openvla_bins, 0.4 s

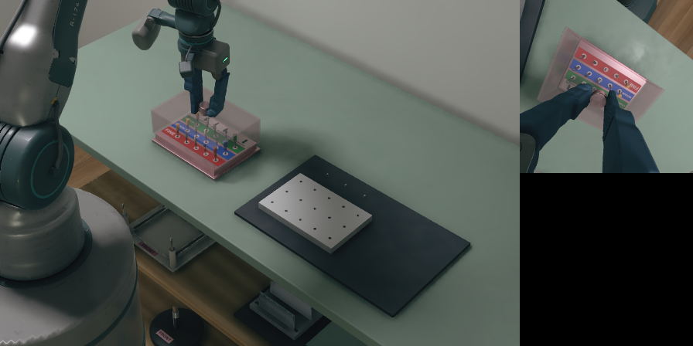R -117 -131 1681, -1 76 65, -88 -31 36, 24. Camera 1081, 1 -77 -64

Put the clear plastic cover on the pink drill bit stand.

128 131 131 128 128 128 0
